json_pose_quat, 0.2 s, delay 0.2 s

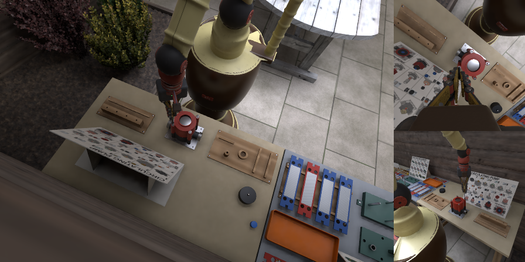R 460 -66 1022, 1 0 -100, -63 78 -1, 4. Base. Camera 827 124 1756, -41 -9 -91, -39 92 8
{"arm": {"position": [0.460, -0.066, 1.022], "rotation": [0.004, -0.331, 0.943, -0.002], "gripper": 0.004}, "base": [0.000, 0.000, 0.000]}

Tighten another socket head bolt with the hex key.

{"arm": {"position": [0.460, -0.063, 1.023], "rotation": [0.007, -0.142, 0.990, 0.001], "gripper": 0.000}}
